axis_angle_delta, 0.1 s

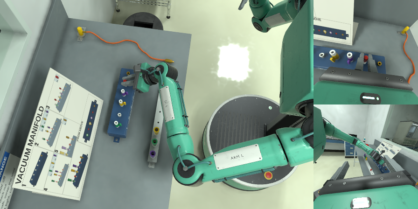R 370 -246 333, 28 96 -7, 91 -24 33, 110. L 722 37 87, 80 1 -60, 1 -100 0, 13. Base. Camera 505 548 1217, 6 -36 -93, -99 -16 0

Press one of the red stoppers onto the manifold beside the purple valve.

right position: 0.0 0.0 0.0; rotation: -0.81 -0.59 0.03 0.1
left position: 0.0 0.0 -1.2; rotation: -0.24 -0.93 -0.29 0.1; gripper: 0.0
base: 0.0 0.0 0.0
